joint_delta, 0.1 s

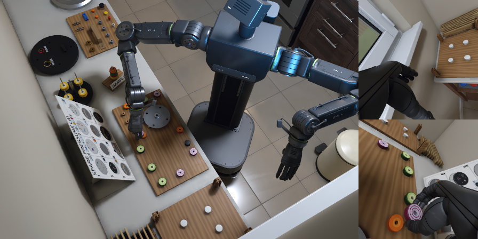R joints 2 77 -22 119 54 -44 24, 441 -330 75, 0 1 -100, 96 29 1, 28, tips 13 19 105, 20 60 105, 5 60 105, -8 35 48, -18 34 44. L joints 138 70 -125 123 79 -67 54, 482 278 316, 0 0 -100, -100 0 0, 81, tips 13 10 103, 18 -89 104, 3 -90 105, -11 -90 102, -24 -88 86. Torso joints 737. Base. Camera 1041 46 1515, -45 -14 -88, -33 94 2

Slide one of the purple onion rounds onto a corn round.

R429735461499482682732485t501511498i499494499m500495498r500500499l500500500 L500499500499500501499500 B500500500
